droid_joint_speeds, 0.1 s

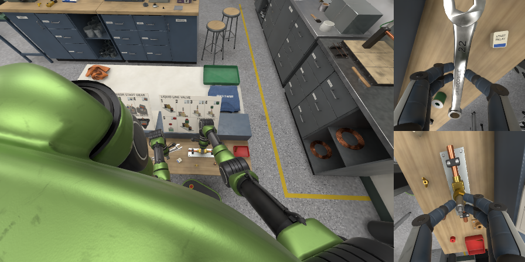R joints -46 31 40 17 -107 25, 392 149 905, 0 2 -100, 94 34 1, 13, tips 0 -15 146, 12 15 146, -12 15 146. L joints 44 -18 97 5 -110 10, 240 372 874, 8 13 -99, -58 -80 -16, 17, tips 0 17 145, 12 -17 146, -12 -16 146. Torso joints 832. Base. Head 29 63. Camera 89 33 1817, 40 21 -89, 48 -88 0

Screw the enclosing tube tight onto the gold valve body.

[0.00, 0.01, -0.01, 0.00, 0.01, 0.00, 0.93, 0.000, -0.030, 0.001, 0.000, 0.031, 0.000, 0.000, 0.031, 0.000, 0.00, 0.00, 0.00, 0.00, 0.00, 0.00, 0.99, 0.000, 0.000, 0.000, 0.000, 0.000, 0.000, 0.000, 0.000, 0.000, 0.000, 0.000, 0.000, 0.00, 0.00, 0.00]
